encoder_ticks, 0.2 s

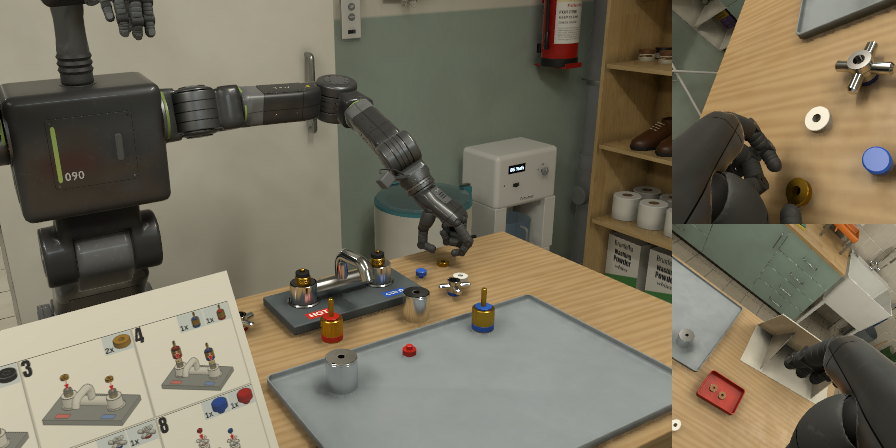R joints 139 4 -75 64 -90 107 -118, 435 39 1341, 0 0 -100, 100 0 0, 96, tips 15 -12 123, 21 106 124, 4 106 125, -13 107 122, -28 104 102. L joints 108 92 -117 99 58 -52 53, 428 580 868, -1 0 -100, -84 -54 1, 18, tips 17 -24 107, 17 -70 107, 6 -44 74, -10 -40 66, -22 -39 59. Torso joints 259. Camera 1453 -177 1402, -84 43 -34, 46 88 -4
3627,2089,1193,2778,1027,3266,700,96,15,-12,123,21,106,124,4,106,125,-13,107,122,-28,104,102,3282,3096,719,3173,2712,1454,2649,18,17,-24,107,17,-70,107,6,-44,74,-10,-40,66,-22,-39,59,259

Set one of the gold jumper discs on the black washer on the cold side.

3627,2089,1193,2779,1027,3266,700,96,15,-12,123,21,106,124,4,106,125,-13,107,122,-28,104,102,3256,3088,702,3163,2692,1493,2677,18,17,-23,107,17,-70,107,7,-44,73,-10,-41,66,-21,-39,59,259
